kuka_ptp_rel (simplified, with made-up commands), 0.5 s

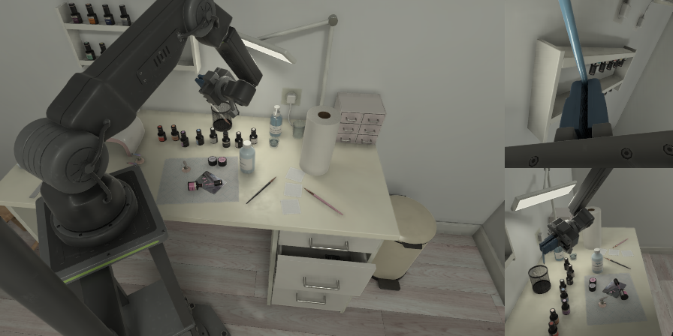R joints -30 66 76 94 73 12, 365 421 213, -27 94 -19, -83 -33 -45, 4. Camera 74 -412 704, 35 62 -71, 87 -49 0

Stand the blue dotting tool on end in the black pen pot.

PTP_REL {A1 -0.30, A2 0.92, A3 -1.01, A4 0.63, A5 -0.35, A6 0.78}
GRIP(0.0)
